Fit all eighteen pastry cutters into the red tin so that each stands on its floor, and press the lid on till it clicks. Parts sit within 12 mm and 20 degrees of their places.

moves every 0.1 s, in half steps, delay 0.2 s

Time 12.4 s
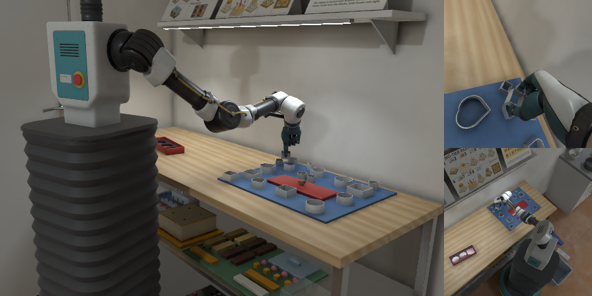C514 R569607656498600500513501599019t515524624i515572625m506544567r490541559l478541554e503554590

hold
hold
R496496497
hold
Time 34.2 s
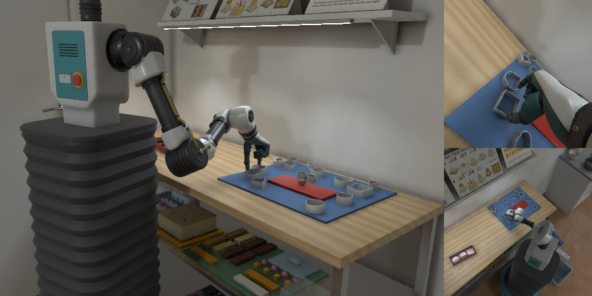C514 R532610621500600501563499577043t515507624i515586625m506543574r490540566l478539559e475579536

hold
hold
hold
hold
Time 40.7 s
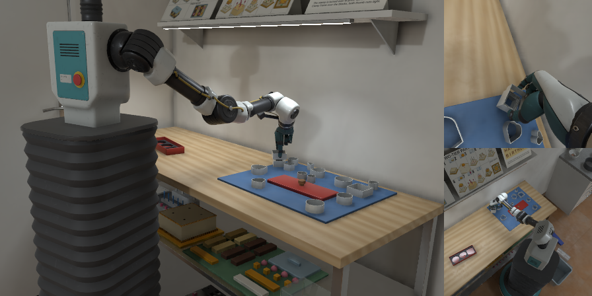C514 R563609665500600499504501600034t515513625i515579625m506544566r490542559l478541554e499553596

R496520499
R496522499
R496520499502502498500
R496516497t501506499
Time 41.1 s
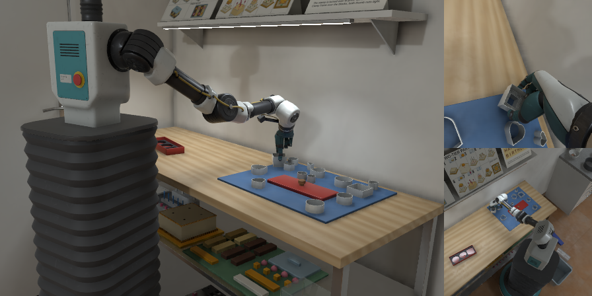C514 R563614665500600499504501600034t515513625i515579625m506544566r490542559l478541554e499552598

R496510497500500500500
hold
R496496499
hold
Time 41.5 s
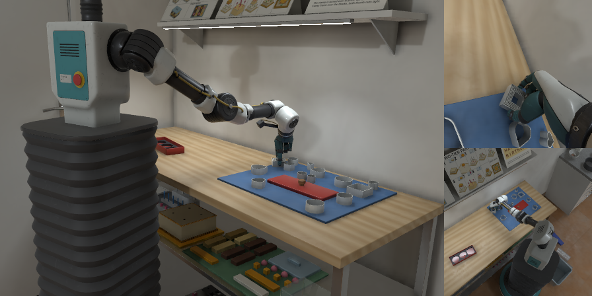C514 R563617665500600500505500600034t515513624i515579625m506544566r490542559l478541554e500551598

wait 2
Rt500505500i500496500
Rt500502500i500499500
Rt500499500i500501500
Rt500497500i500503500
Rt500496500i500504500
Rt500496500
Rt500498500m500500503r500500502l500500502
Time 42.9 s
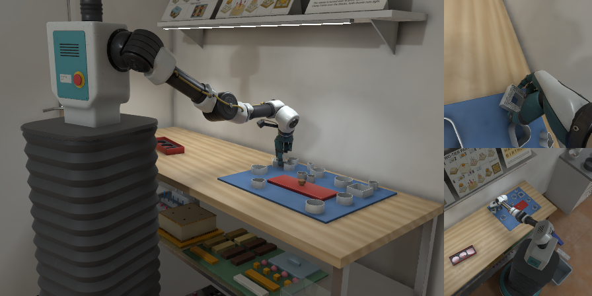C514 R563614665500600500505500600041t515508624i515585625m506543573r490541562l479539557e499552597

R520452444500498500500t500506500i500494500m500500499r500499501l500501500
R534444408500496500500t500504500i500495500m500500501r500500501l500500501
R544430382500496500500
R548424370500494500500t500503500i500495500m500500501r500500501l500500501
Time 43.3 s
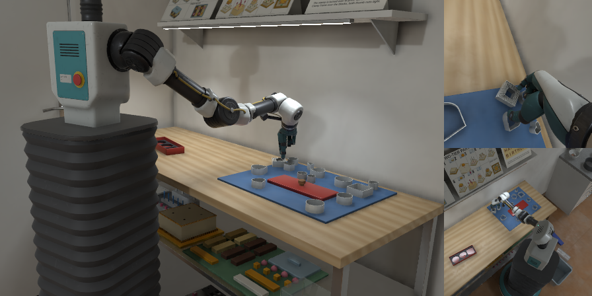C514 R567606655501600500504500600032t515514624i515579625m506543573r490540565l479539559e502556587

R549420368500494502500t500504500
R550420371500494502500t500504500
R548422374t500502500i500497500
R540434395500496500500t500505499i500494499m500500497r500500498l500500498
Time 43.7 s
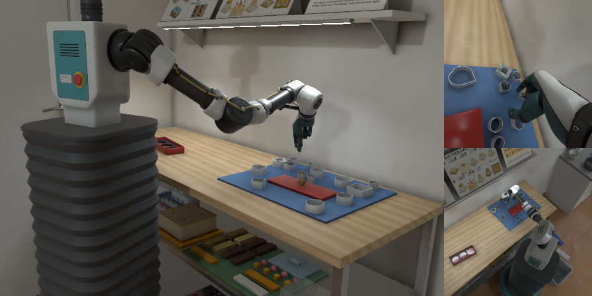C514 R580589625501600500499500600025t515518624i515574625m506543574r490541566l479539560e512551565

R527452423t500502500i500498500m500500499r500499500l501500500
R513472460t500501500i500502500m500500501r500500501
R502488486500500502500t500499501l500500501
hold
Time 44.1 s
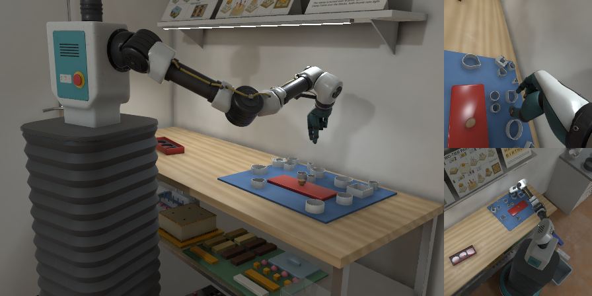C514 R585581611500600500498500600022t515521624i515572625m506543574r490540566l479539559e517543554

R496498501
hold
R496500497
R496510499e502512502
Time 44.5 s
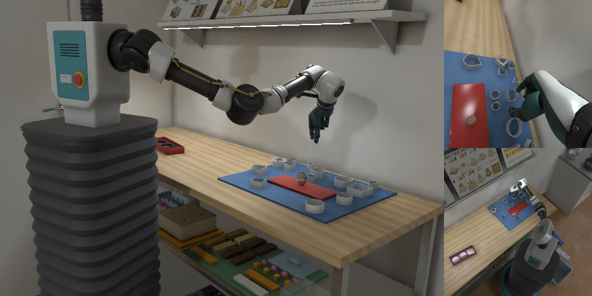C514 R585581611500600500498500600024t515520625i515574625m506543575r490540566l478539560e517543554

R496526499e502530500
R496544499e502546500
R498552500e502550500
R498550500e502548500
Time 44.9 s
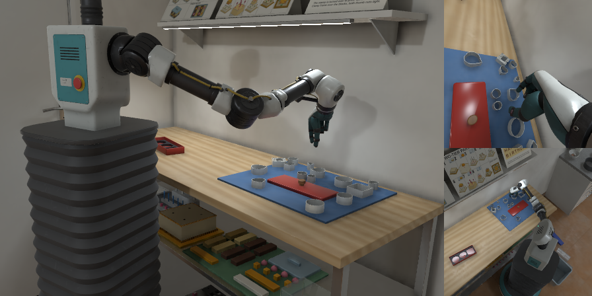C514 R585587611500600500498500600024t515520625i515574625m506543575r490540566l478539560e517549554

R496542499e502544498
R496538499e502542498
R496536499e504540499
R496536499e504540499
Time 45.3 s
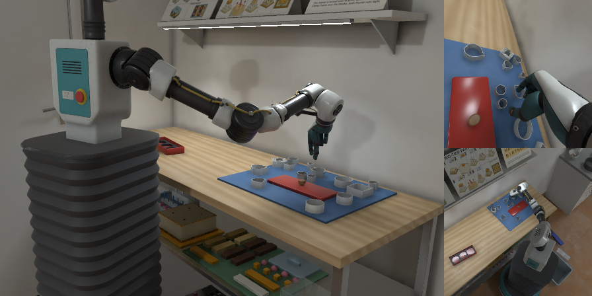C514 R586598611500600500498500600024t515520625i515574625m506543575r490540566l478539560e517559553

R496534499e505540497
R496534499e505540495
R496524499e505538493
R496510499e505524495
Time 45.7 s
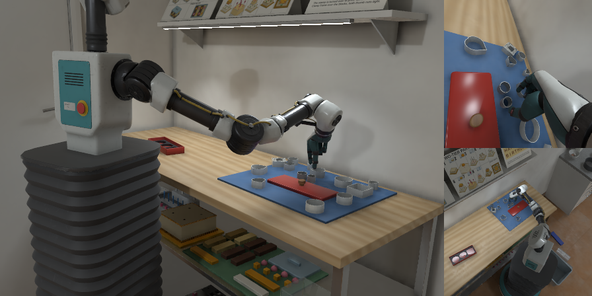C514 R585606611500600500498500600024t515520625i515574625m506543575r490540566l478539560e518567552

hold
hold
hold
hold
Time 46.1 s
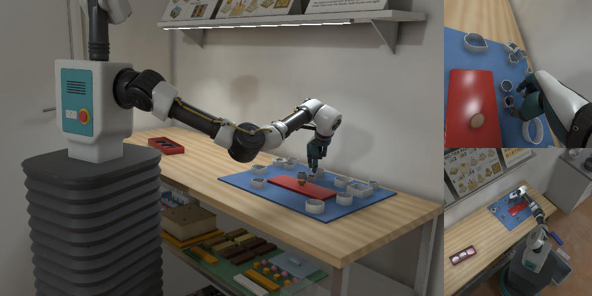C514 R586607611500600500498500600024t515520625i515574625m506543575r490540566l478539560e519570551

hold
R496520499
R496542499
R496546499
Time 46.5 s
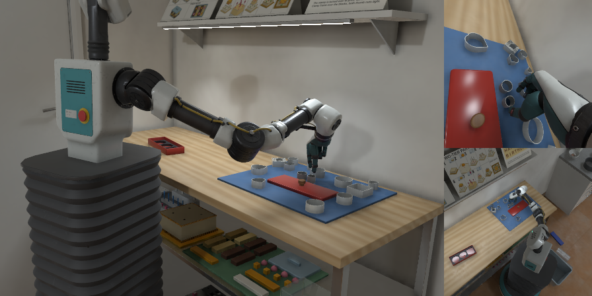C514 R585609611500600500498500600024t515520625i515574625m506543575r490540566l478539560e518571551

R498532500t500507499i500496500
R496516499
Rt500506500i500496500
Rt500503500i500496500
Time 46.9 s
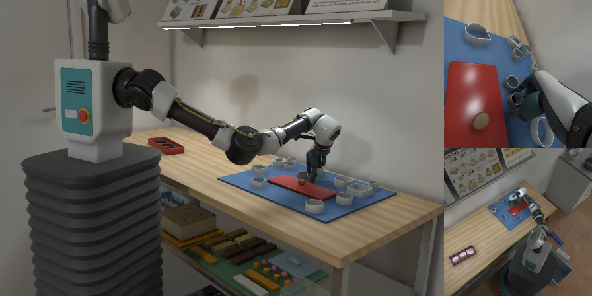C514 R585617611500600500498500600018t515525624i515571625m506543575r490540566l478539560e517574553

Ri500496500
Rt500499500i500498500
Rt500504499i500497499m500500499r500500499l500500499
Rt500506499i500496499m500500497r500500497l501500497
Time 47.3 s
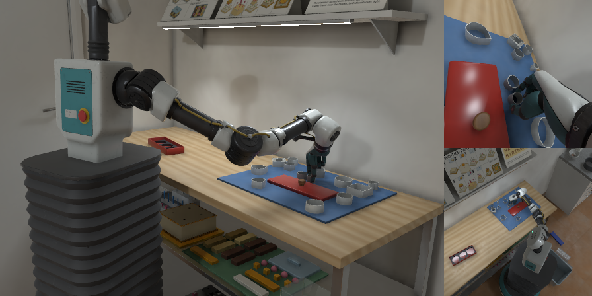C514 R585617611500600500498500600015t515526624i515569625m506543575r490540566l478539560e517574552

R496494499t500507499i500496499
R496484499t501506499m500500497r500500497
R496470499i501495499m500500497r500500497l500500498
R498458500m500500497l500500498
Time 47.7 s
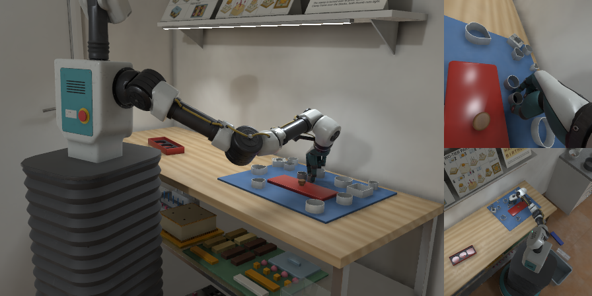C514 R585616611500600500498500600013t515528624i515569625m506543572r490540563l479539557e517573552

R495452503m500500497r500500497
R490456523m500500497r500501498l500501498
R483462550
R474478583
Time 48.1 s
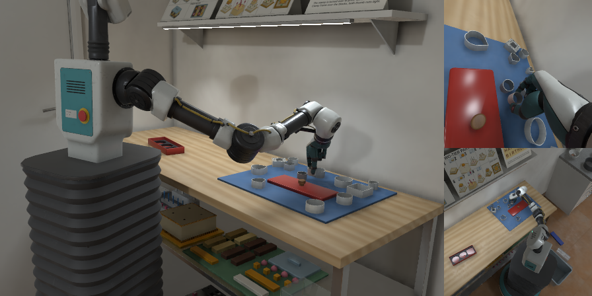C514 R585608613500600500498500600013t515528624i515569625m507543568r491540560l479539555e518571552

R468492604
R469508596
R478516571
R488512536
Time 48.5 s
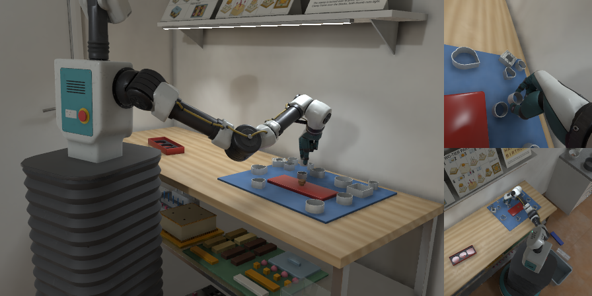C514 R580606632500600500498500600013t515528624i515569625m507543567r491541560l479540554e516575569

hold
hold
hold
hold
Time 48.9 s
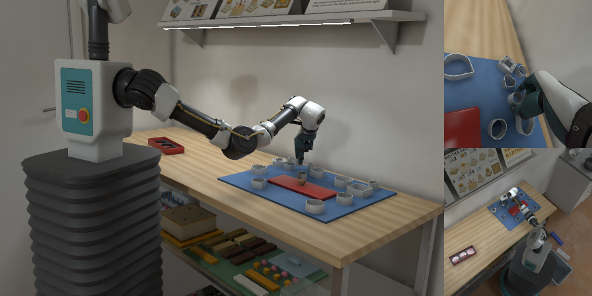C514 R578608637500600500498500600013t515528624i515569625m507543567r491541560l479540554e515576573

R496502497
R494506497
R497512495
R496516497
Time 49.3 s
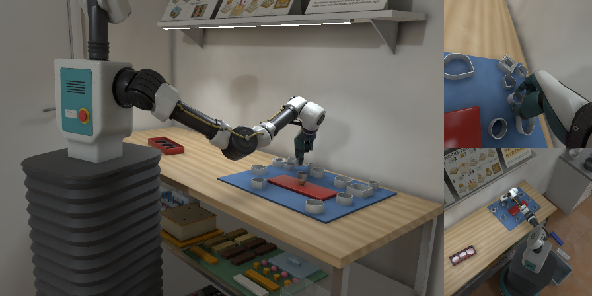C514 R578610636500600500498500600013t515528624i515569625m507543567r491541560l479540554e515577572

R496522499
R496524499
R496522499
R496518499
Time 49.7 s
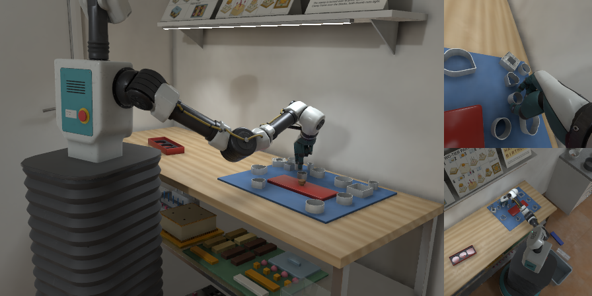C514 R578614636500600500498500600013t515528624i515569625m507543567r491541560l479540554e514578572

R496508499
hold
hold
hold
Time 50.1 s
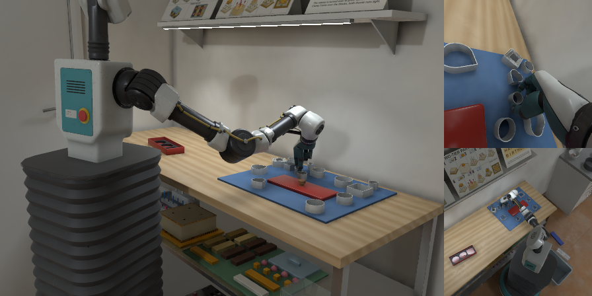C514 R578617636500600500498500600013t515528624i515569625m507543567r491541560l479540554e513579573

hold
R498496498
hold
hold
R498496500
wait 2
Rt500502500i500497500
Rt500501500i500500501
Rt500498500i500502500
Rt500497500i500503500
Ri500503499
Rt500496500i500502500m500500501r500500501l500500501
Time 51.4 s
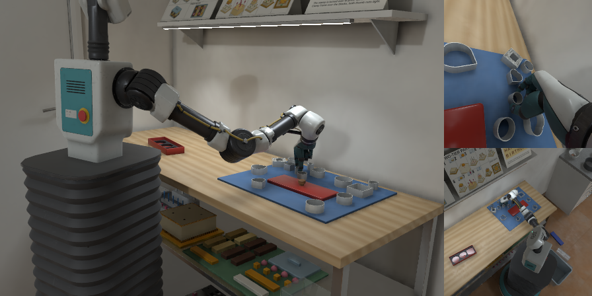C514 R578617636500600500498500600016t515526624i515571625m507543567r491541560l479540554e513579573

Ri500500499m500500504r500500502l500499502
Ri500499500m500500506r499500503l501498503
R496484499r499500503l501498503
R496464499t500499500i500500501m500500504
R497452483502494500500t500494500i500505500r500500502l500500502
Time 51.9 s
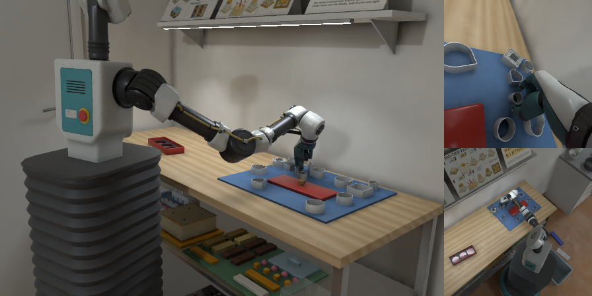C514 R578617636500600500498500600020t515522624i515572625m507543571r490541562l479539556e513579573

R498452453502486500500r500500502
R498472429500478500500
R497500420500476500500l500501501
R496514439500482500500r500499501
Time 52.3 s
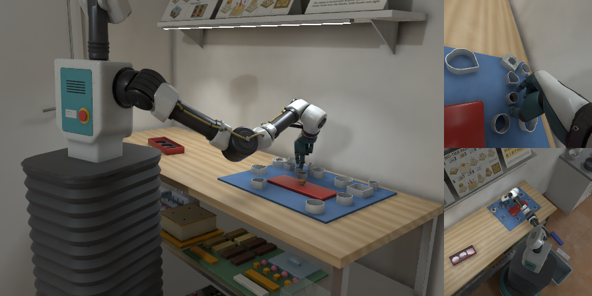C514 R579609630500600501491499600027t515517624i515576625m507543574r490541565l479538559e517575565

R497508471500490500500
hold
R496496501
hold
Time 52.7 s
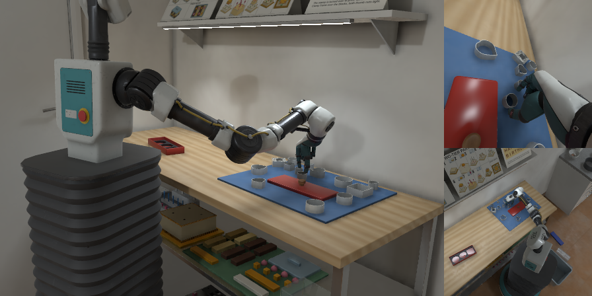C514 R579611620500600501480499598029t515516624i515577625m507543574r490540566l479539559e517574559

R496498497
R496506497
R496516499
R496524501
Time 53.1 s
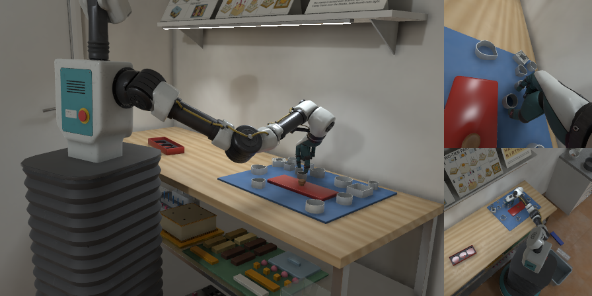C514 R579611620500600500480500598029t515516624i515577625m507543574r490540566l479539559e517574559

R496524501t500505500i500496500
R496514499
Rt500505500i500496500
Rt500504500i500496500
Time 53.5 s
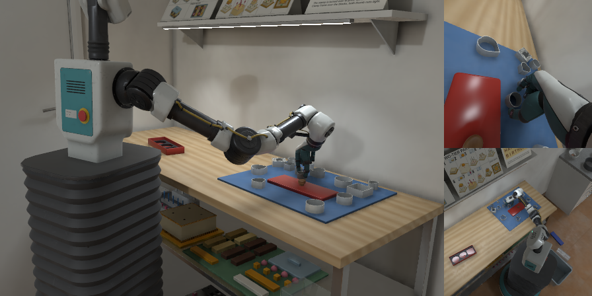C514 R578617621500600500480500598026t515518624i515575625m507543574r490540566l479539559e516576560

Rt500501500i500499500
Rt500504499i500496499m500500499r500500499l500500499
R496494499t500505499i500496499m500500497r500500497l501500497
R496484499t500506499i500495499
R498470500m500500497r500500497
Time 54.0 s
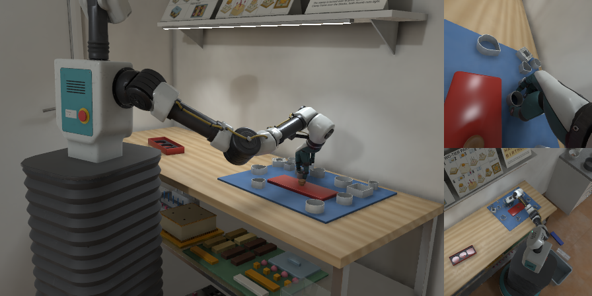C514 R578617620500600500480500598020t515522624i515571625m507543574r490540565l478539559e516576560

R498458500m500500497r500500497l500500498
R495452503500504500500m500500497l500500498
R495454530500520500500m500500497r500501498l500501498
R496464558500538500500
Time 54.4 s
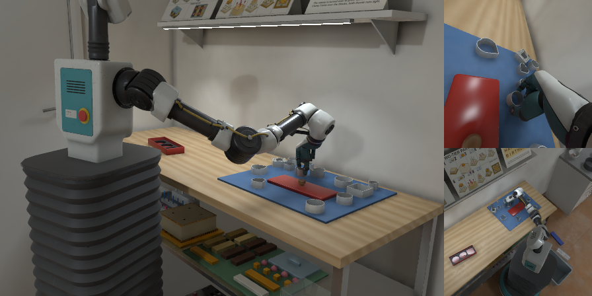C514 R579611621500600500480500598019t515523624i515571625m507543569r490540562l479539556e517574559

R497490577500546500500
R497510575500544500500i501495500m500501499r500501499l500501499
R498512548500528500500
R497502516500512498500
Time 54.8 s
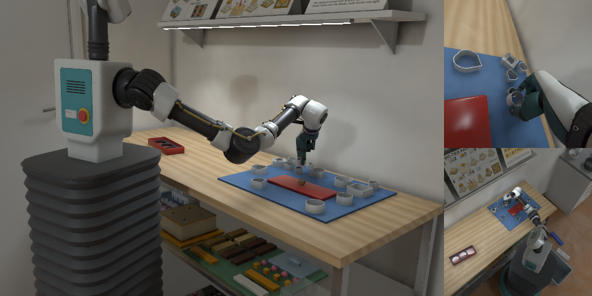C514 R578607633500600500506500600019t515523624i515571625m507543567r490541560l479540554e514579567

hold
hold
hold
hold
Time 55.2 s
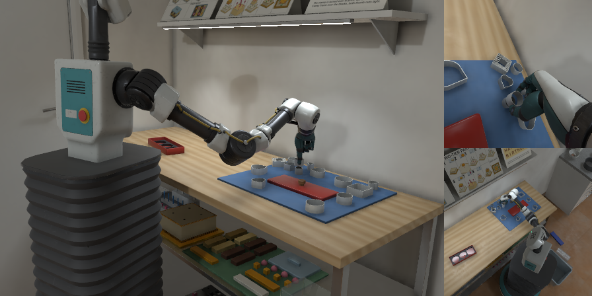C514 R578608637500600500515500599020t515523624i515571625m507544566r490541559l478541554e513580569

hold
R496498501
hold
hold
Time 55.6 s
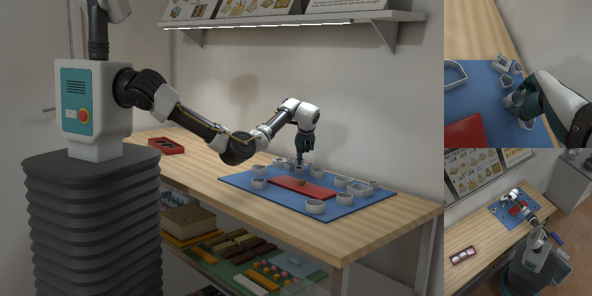C514 R578608637500600500515500599020t515523624i515571625m507544566r490541559l478541554e513580569

hold
R498500500
R498506498
R498510500
R496516499
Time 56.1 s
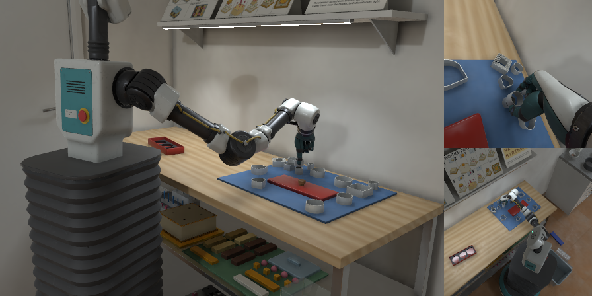C514 R578609637500600500515500599020t515523624i515571625m507544566r490541559l478541554e513580569

R496520499500500500500
R496522499
R498522500
R498520500
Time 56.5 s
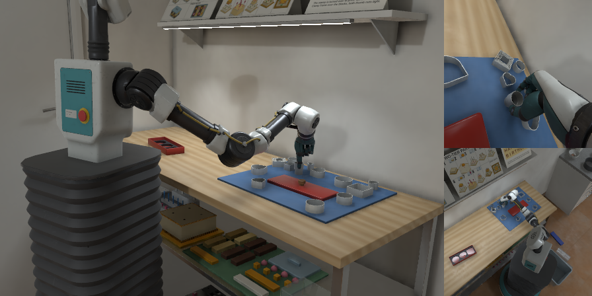C514 R578614637500600500515500599020t515523624i515571625m507544566r490541559l478541554e512582569

R496510499
hold
hold
hold
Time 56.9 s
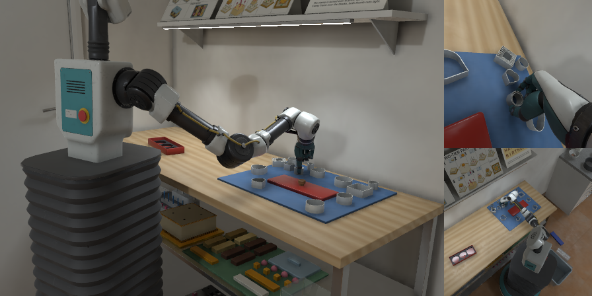C514 R578617637500600500515500599020t515523624i515571625m507544566r490541559l478541554e512582569

Rt500503500i500497500
Rt499500500i500499500
Rt500498500i500502500
Rt500496500i500504500
hold
Rm500500501r500500501l500500501
Rm500499504r500500502l500498503
Rm500500505l500499504
R498484500m500500506r500500502
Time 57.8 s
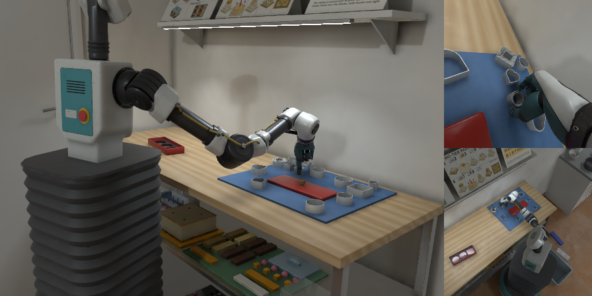C514 R578617637500600500515500599026t515519624i515575626m507544567r490541560l478541554e512582569

R498466500r500500502l501499503
R506452487500504500500t500489500i500511500r500500502
R520452467500512500500t500485500i500515500r500500502l500500501
R543464440500522500500m500500501r500500502l500500501
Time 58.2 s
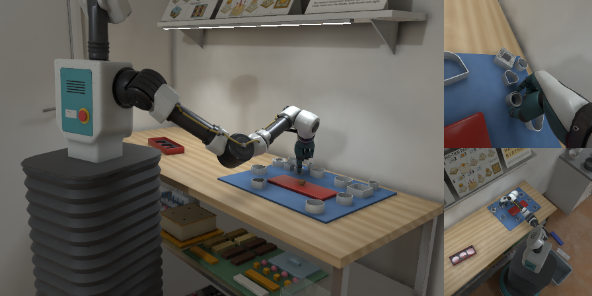C514 R579614637500600500515500599026t515518624i515575626m507544573r490541563l479539558e513581568

R561482415500532500500
R572494399500538500500
R577496393500542500500r500499501
R577494395500542500500
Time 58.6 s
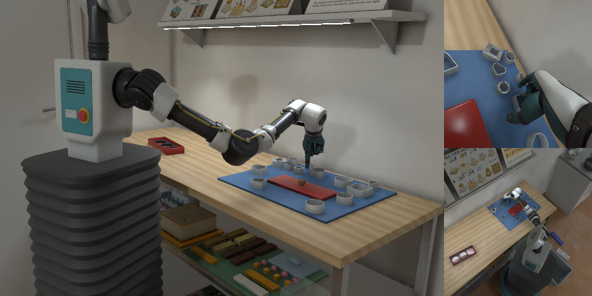C514 R589608623500600500533500594048t515504624i515590626m507544574r490541565l478539560e517575558

R575494395500542498500r500499501
R575496395500540498500
R575496395498540498500
R566502408498536500500
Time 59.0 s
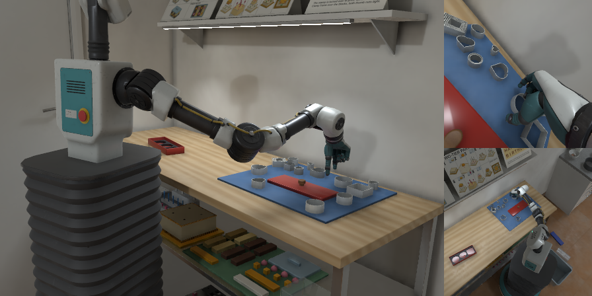C514 R606608601500600501559500580048t515503624i515590626m507544574r490540566l478539560e520569551

R551514426498528500500
R530518456500518498500
R509510483498508498500
hold
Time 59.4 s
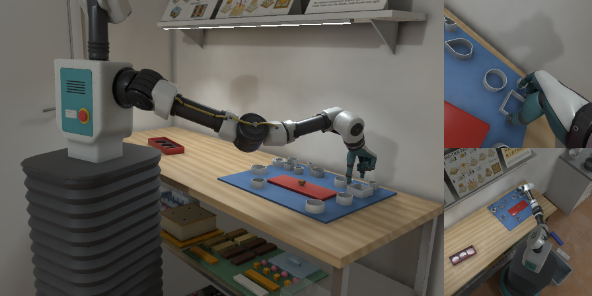C514 R620610583499600501577500564048t515503624i515590626m507544574r490540566l479539560e523562558

hold
hold
hold
hold
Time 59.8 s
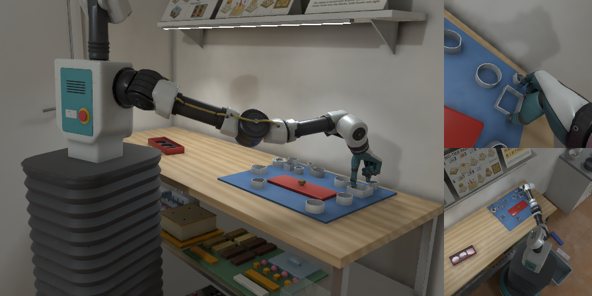C514 R621612582500600500578500563048t515503624i515590626m507544574r490540566l479539560e523561559

R490494498
R488492498
hold
hold
hold
